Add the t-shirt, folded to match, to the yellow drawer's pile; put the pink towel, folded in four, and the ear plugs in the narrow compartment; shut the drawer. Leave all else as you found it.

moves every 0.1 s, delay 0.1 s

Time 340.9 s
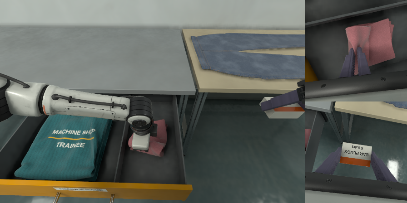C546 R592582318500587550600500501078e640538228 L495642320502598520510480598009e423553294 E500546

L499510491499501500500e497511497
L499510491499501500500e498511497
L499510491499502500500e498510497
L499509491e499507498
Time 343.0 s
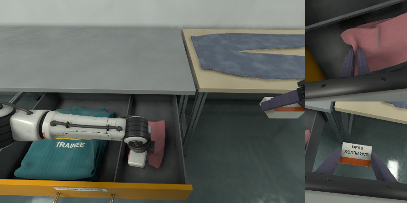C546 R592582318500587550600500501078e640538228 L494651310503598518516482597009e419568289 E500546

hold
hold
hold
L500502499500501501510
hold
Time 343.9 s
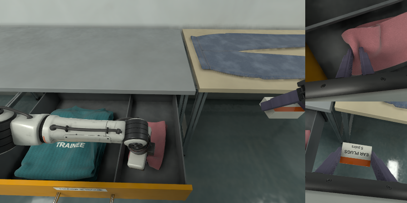C546 R592582318500587550600500501078e640538228 L494652309503598518517482597019e419570288 E500546

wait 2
L500500500
L499500499499500500503
L499500498
L498500497499501500505
L497500494
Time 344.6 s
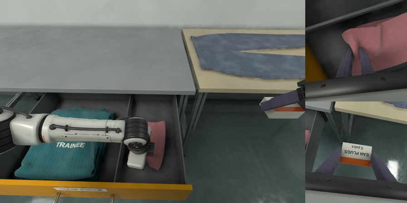C546 R592582318500587550600500501078e640538228 L494651309503599517517483597020e418569288 E500546

L496500492498501501504
L495500491497501501500
L495500491497501501504
L495500490496501501500
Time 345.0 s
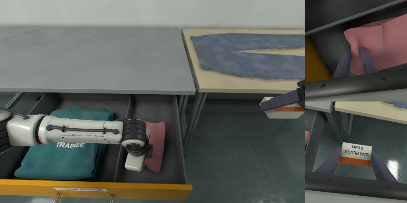C546 R592582318500587550600500501078e640538228 L492651305503599514519486597032e417569287 E500546

L494499490496501501504
L494499489496501501500
L494499489496501501503
L494499489496501500500
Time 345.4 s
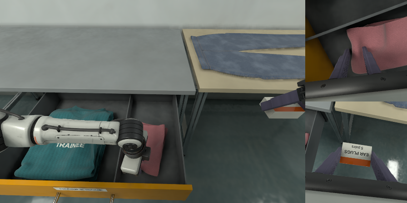C546 R592582318500587550600500501078e640538228 L490651301501600508521492597040e415569287 E500546

L494498490496501501500
L494497490496501501500
L496494491497501501500
L496491494498500501500
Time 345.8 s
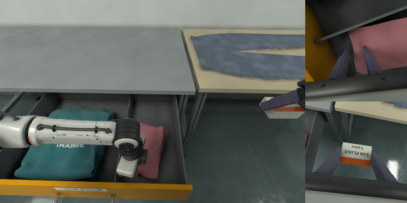C546 R592582318500587550600500501078e640538228 L487650296501600502523498597039e413569286 E500546

L497488496498500500503
L498485498e497490503
L498482500
L498480500500501501500
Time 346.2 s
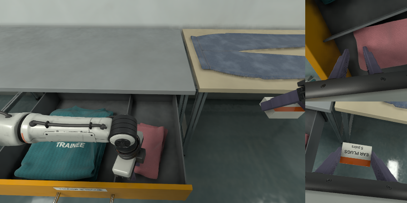C546 R592582317500587550600500501078e640538228 L486644295500600501523499597042e411565287 E500546

L498477500
L497474500499502500500
L496472502500502500500
L495471501500503500500
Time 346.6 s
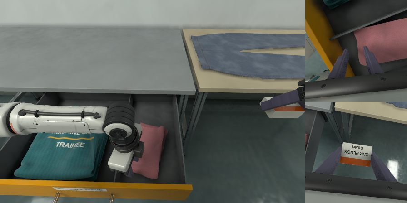C546 R592582318500587550600500501078e640538228 L484633295500600500525500597042e409559288 E500546

L494470501500503500500
L493470502499504500500e494481501
L490472502499505501500
L487474502500508501500
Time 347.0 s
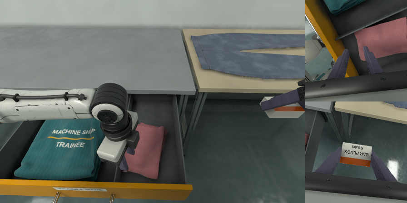C546 R592582318500587550600500501078e640538228 L482620296500600500530500595042e406552288 E500546

L483476502500510500500
L481478502500510500500
L481481502500510500500
L485484502500509500500
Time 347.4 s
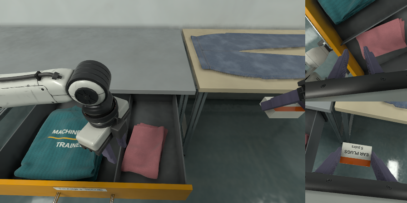C546 R592582318500587550600500501078e640538228 L474609296500600501544499590042e399547284 E500546

L488488502499507501500
L493493501500504501500
L497497500
hold
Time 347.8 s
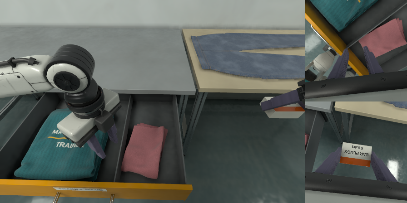C546 R592582318500587550600500501078e640538228 L470605297500600501552499586042e396545282 E500546

hold
hold
hold
L500501501499501500500
L501501502500502500500
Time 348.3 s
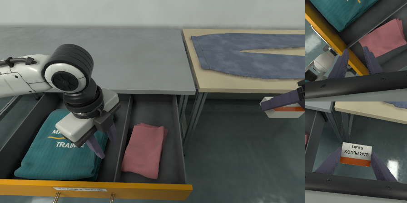C546 R592582318500587550600500501078e640538228 L470605297500600500552500585042e396545283 E500546

L503503504500504500500
L505506507500506500504
L507509511500509500500
L509512514500513500508
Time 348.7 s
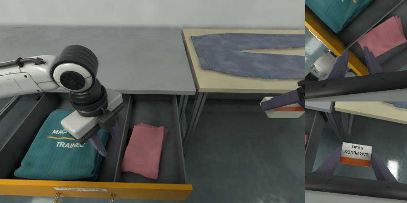C546 R592582318500587550600500501078e640538228 L472607300500600500560500580047e399546284 E500546

L511514517500516500500
L512515519500517500503
L513515520501517500500
L513516520501517500504e515502508
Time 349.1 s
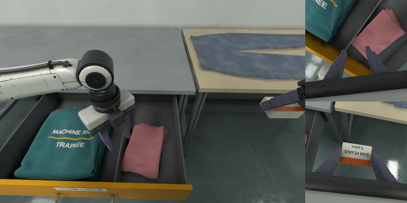C546 R592582318500587550600500501078e640538228 L477614308500600500578500563053e405549288 E500546

L513516520501518500500
L513515520501518499503
L513515520500518499500
L513516520500517500504
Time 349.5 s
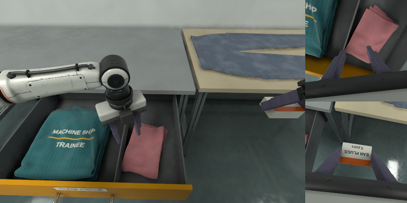C546 R592582318500587550600500501078e640538228 L483621317500600500592500539060e412551291 E500546

L513517519501517500500
L512517518501517500500
L510518516501515500500
L510520515501514500503
